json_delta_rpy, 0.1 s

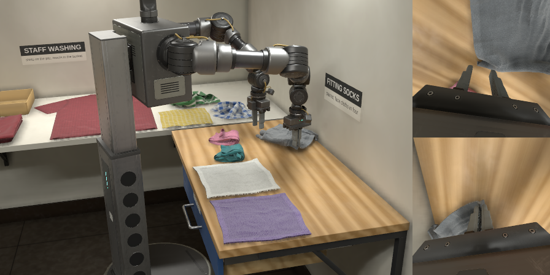R 572 -217 839, 0 1 -100, -100 -9 0, 4. L 521 -3 863, -1 -1 -100, 7 -100 1, 39. Base. Camera -553 -1725 1608, 40 84 -37, 90 -44 -3

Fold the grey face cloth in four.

{"right": {"grip": 0.02}, "left": {"position": {"x": 0.0, "y": -0.7, "z": -8.1}, "rotation": {"roll": -0.9, "pitch": 0.1, "yaw": -0.8}}}
